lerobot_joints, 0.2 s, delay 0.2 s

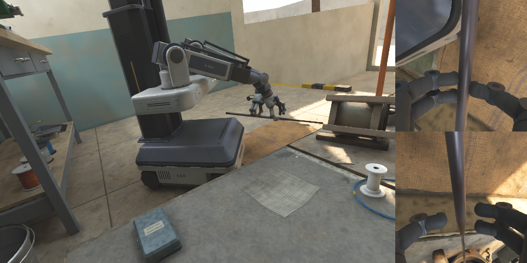R joints -41 65 96 -19 -46 -8, 503 155 66, 41 6 -91, 44 86 26, 31, tips 0 -25 130, 12 23 130, -12 23 130. L joints 22 58 29 16 -78 -145, 360 224 45, -19 -37 -91, 41 81 -41, 9, tips 0 16 128, 12 -9 131, -12 -10 130. Torso joints 184. Camera 468 -1070 537, -34 86 -38, 94 30 -17
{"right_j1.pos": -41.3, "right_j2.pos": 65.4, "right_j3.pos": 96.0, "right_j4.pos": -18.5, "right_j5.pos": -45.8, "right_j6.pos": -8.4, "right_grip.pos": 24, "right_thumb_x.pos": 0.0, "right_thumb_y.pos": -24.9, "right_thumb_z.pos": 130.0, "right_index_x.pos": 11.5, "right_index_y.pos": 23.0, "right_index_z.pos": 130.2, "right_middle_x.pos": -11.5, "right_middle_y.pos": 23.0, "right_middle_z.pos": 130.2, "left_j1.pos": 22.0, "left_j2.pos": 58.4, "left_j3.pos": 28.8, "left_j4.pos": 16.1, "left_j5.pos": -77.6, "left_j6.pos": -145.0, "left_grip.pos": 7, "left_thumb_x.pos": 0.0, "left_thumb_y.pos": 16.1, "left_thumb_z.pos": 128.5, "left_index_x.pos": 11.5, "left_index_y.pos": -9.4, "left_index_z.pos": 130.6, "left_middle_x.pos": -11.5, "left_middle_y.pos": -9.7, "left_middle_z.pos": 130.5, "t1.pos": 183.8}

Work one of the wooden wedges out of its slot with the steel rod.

{"right_j1.pos": -40.2, "right_j2.pos": 64.3, "right_j3.pos": 108.8, "right_j4.pos": -14.3, "right_j5.pos": -45.1, "right_j6.pos": -11.7, "right_grip.pos": 25, "right_thumb_x.pos": 0.0, "right_thumb_y.pos": -24.7, "right_thumb_z.pos": 129.9, "right_index_x.pos": 11.5, "right_index_y.pos": 23.2, "right_index_z.pos": 130.2, "right_middle_x.pos": -11.5, "right_middle_y.pos": 23.2, "right_middle_z.pos": 130.2, "left_j1.pos": 22.0, "left_j2.pos": 58.6, "left_j3.pos": 28.0, "left_j4.pos": 16.0, "left_j5.pos": -77.7, "left_j6.pos": -144.9, "left_grip.pos": 0, "left_thumb_x.pos": 0.0, "left_thumb_y.pos": 4.7, "left_thumb_z.pos": 121.7, "left_index_x.pos": 11.5, "left_index_y.pos": 1.9, "left_index_z.pos": 123.5, "left_middle_x.pos": -11.5, "left_middle_y.pos": 0.7, "left_middle_z.pos": 124.1, "t1.pos": 184.0}
